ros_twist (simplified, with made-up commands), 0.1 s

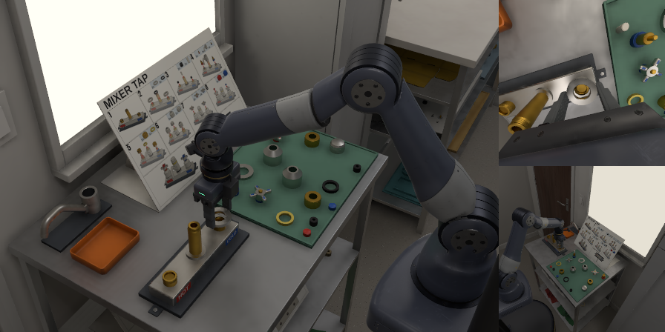R 526 214 931, 0 -1 -100, 14 -99 1, 55. Base. Camera -145 928 1917, 48 -59 -65, -77 -64 1

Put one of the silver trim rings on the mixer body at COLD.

twist: {linear: {x: 0.000, y: 0.000, z: -0.033}, angular: {x: 0.00, y: 0.00, z: 0.00}}
gripper: {position: 0.043}
cmd_vel: {linear: {x: 0.000, y: 0.000}, angular: {z: 0.00}}
